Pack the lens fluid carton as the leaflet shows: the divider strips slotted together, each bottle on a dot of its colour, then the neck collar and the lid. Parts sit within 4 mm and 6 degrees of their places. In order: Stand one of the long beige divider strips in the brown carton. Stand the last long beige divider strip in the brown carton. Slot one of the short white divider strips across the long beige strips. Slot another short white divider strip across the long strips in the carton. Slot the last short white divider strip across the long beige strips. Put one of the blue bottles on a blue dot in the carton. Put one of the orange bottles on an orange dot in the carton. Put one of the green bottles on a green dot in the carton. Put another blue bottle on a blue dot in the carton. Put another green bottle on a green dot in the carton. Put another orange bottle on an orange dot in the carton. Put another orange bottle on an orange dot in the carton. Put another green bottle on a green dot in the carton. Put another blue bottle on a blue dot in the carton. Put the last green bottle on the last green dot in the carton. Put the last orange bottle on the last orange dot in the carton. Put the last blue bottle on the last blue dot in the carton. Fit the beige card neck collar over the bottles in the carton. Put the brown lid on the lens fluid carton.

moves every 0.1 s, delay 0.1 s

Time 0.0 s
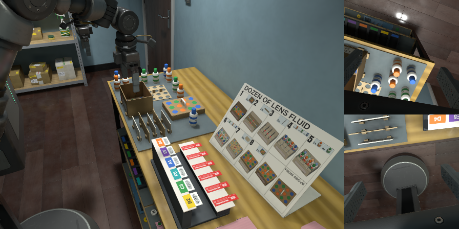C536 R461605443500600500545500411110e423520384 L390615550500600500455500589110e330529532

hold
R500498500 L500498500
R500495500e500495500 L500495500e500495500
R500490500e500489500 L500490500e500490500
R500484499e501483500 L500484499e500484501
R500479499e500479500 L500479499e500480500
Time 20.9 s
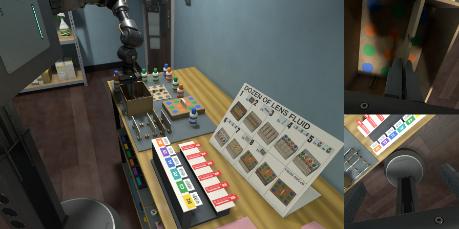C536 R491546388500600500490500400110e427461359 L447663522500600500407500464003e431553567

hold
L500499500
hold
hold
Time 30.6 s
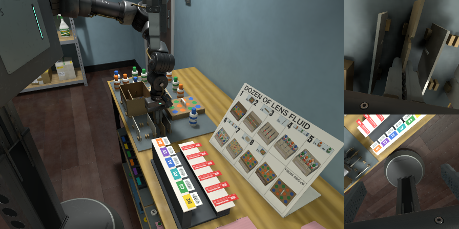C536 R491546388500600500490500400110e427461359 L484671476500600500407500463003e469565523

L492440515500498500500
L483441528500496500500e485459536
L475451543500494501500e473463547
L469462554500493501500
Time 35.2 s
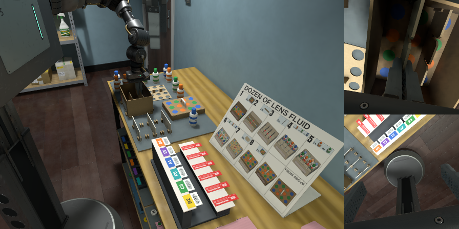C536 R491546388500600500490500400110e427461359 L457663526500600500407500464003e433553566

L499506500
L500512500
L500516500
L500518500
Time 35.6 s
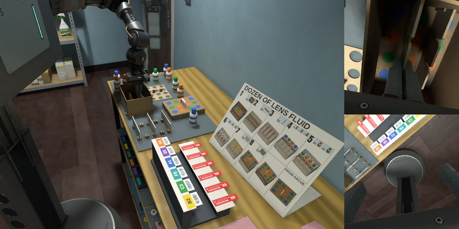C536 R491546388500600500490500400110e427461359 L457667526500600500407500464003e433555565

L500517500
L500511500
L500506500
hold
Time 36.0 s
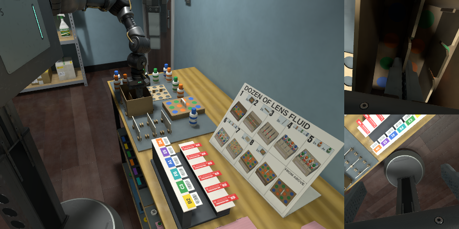C536 R491546388500600500490500400110e427461359 L457672526500600500407500464003e435558564

hold
hold
L500500500500500500515
L500500500500500500510
hold
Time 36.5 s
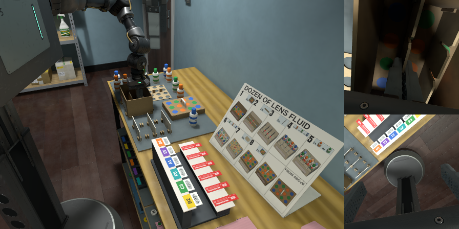C536 R491546388500600500490500400110e427461359 L457673526500600500407500464003e435558563

hold
hold
hold
L500499500
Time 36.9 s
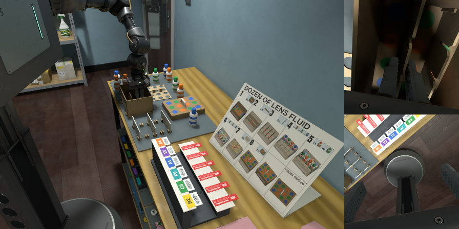C536 R491546388500600500490500400110e427461359 L457673526500600500407500464013e435559563

L500493500
L500484500
L500468499
L500454499e488475511
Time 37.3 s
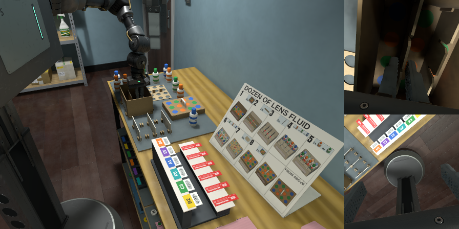C536 R491546388500600500490500400110e427461359 L457670526500600500407500464013e434557564

L500451500e487474511
L499459499
L500474493
L501487483
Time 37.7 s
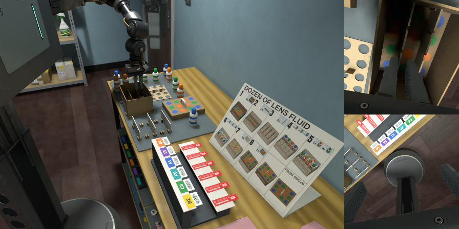C536 R491546388500600500490500400110e427461359 L457653526500600500407500464013e429548568

L502497467
L503500451500500500518
L503500439e555506463
L503499434e559507455
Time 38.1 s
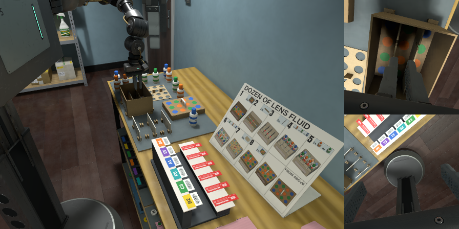C536 R491546388500600500490500400110e427461359 L457650514500600500407500464018e438549563

L503499432e560508445
L503500433
L503503434
L503507439
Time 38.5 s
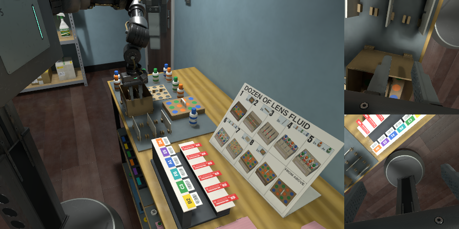C536 R491546388500600500490500400110e427461359 L458649488500600500407500464031e461552542

L502515451
L501522464
L500522481
L500515494
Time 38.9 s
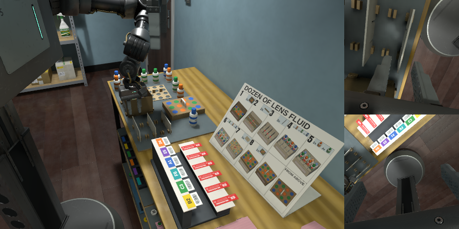C536 R491546387500600500490500400110e427461359 L458655468500600500407500463031e472559521

L500507500
hold
L500500500
hold
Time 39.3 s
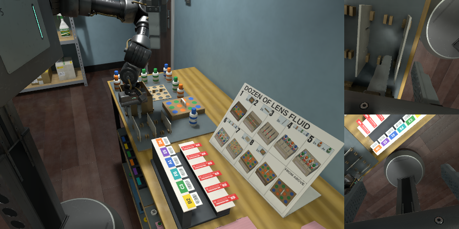C536 R491546388500600500490500400110e427461359 L458659466500600500407500463031e472563519

hold
L500503500500500500485
L500507500
L500515500
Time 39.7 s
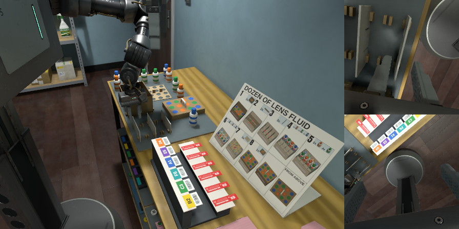C536 R491546388500600500490500400110e427461359 L458659466500600500407500463030e472563519

L501522500e497513498
L500525500
L500523500
L500516500
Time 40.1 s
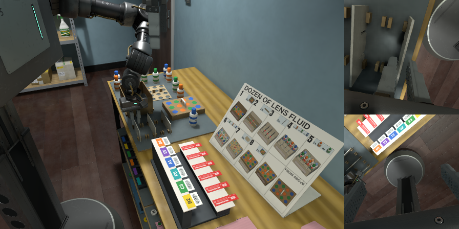C536 R491546388500600500490500400110e427461359 L459667466500600500407500463016e471568518

L500509500
hold
hold
hold
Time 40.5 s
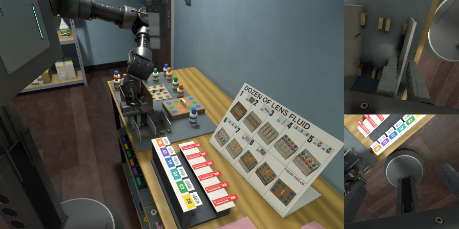C536 R491546388500600500490500400110e427461359 L459672466500600500407500464016e470571518

L500500500500500500485
hold
hold
hold
hold
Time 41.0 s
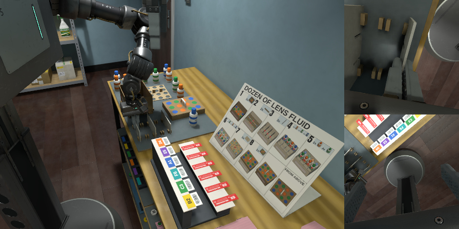C536 R491546388500600500490500400110e427461359 L459672466500600500407500464002e470571518

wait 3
L500493500
L500483500
L500466500500499500500
L499452503500497500500
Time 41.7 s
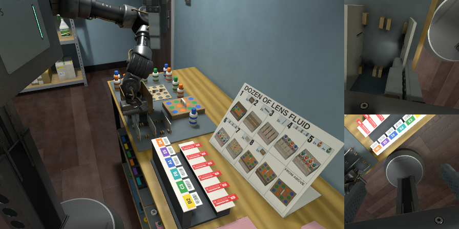C536 R491546388500600500490500400110e427461359 L459669466500600500407500464002e470569519

L498442512500491500500e505454514
L496440523500483501500
L493450535501474501500
L491462543501467501500
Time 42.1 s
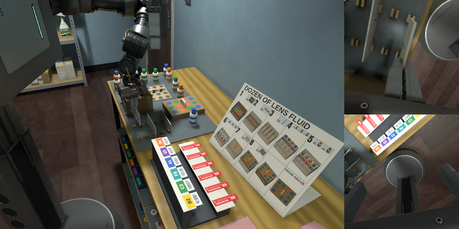C536 R491546388500600500490500400110e427461359 L458648470501600499412500453002e472553524

L490479548500463501500
L491491549500462500500
L491498549500462500500
L491500548501463500500
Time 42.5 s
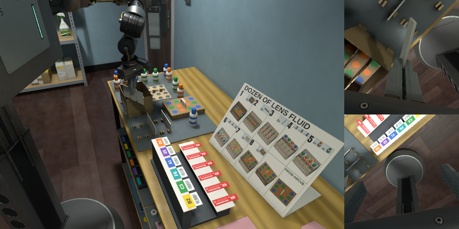C536 R491546388500600500490500400110e427461359 L455638488500600499443500418002e460545544

L491500547501463500500
L491500548501463500500e450495538
L491500548500463500500e446494536
L491500548500463500500
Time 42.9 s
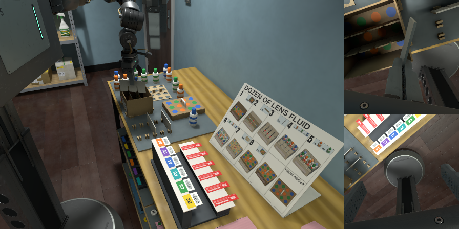C536 R491546388500600500490500400110e427461359 L452638507500600500491500400002e442544561

L491500547500464500500
L492500545500465500500
L493506538501470500500
L494512528501478500500
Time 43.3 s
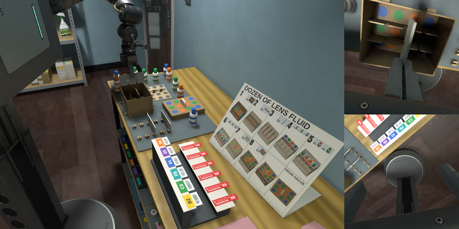C536 R491546388500600500490500400110e427461359 L449638526500600499540500408002e420543573

L497515517501487500500
L499513508500494500500
hold
hold
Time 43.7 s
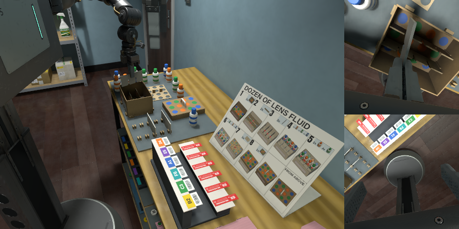C536 R491546388500600500490500400110e427461359 L448643534500600500559500419002e413544575

hold
hold
hold
L500503499
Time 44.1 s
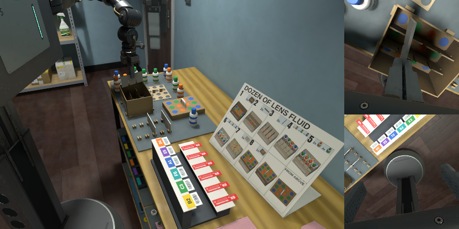C536 R491546388500600500490500400110e427461359 L448643534500600500559500419002e413544575

L501506499
L501511499
L501514500500501500500
L499517500500506500500
